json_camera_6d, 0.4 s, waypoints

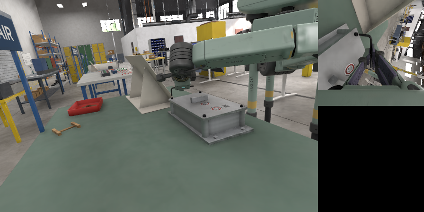R 91 -79 719, 12 20 97, -7 -98 21, 4. Base. Camera 1139, -12 -94 -30
{"arm": {"position": [0.091, -0.079, 0.719], "rotation": [-0.991, 0.090, 0.101, -0.067, -0.976, 0.208], "gripper": 0.004}, "base": [0.000, 0.000, 0.000]}

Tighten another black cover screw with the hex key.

{"arm": {"position": [0.146, -0.107, 0.732], "rotation": [-0.991, 0.109, 0.080, -0.089, -0.971, 0.221], "gripper": 0.000}, "base": [0.000, 0.000, 0.000]}
